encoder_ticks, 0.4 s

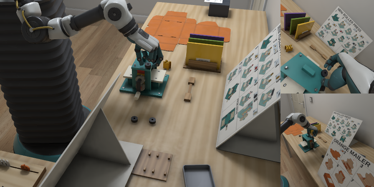R joints 22 27 91 21 -76 10, 541 -412 138, 0 1 -100, 98 -18 0, 30, tips 15 24 125, 24 70 125, 7 69 125, -10 41 63, -22 40 57. Torso joints 428. Base. Camera 521 -1348 720, -1 79 -61, 100 0 -1
2298,2357,3082,2287,1180,2162,30,15,24,125,24,70,125,7,69,125,-10,41,63,-22,40,57,428,0,0,2048

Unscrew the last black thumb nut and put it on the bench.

2387,2193,2952,1831,1039,2663,30,15,24,125,24,69,125,7,70,125,-10,41,66,-21,40,59,428,0,0,2048
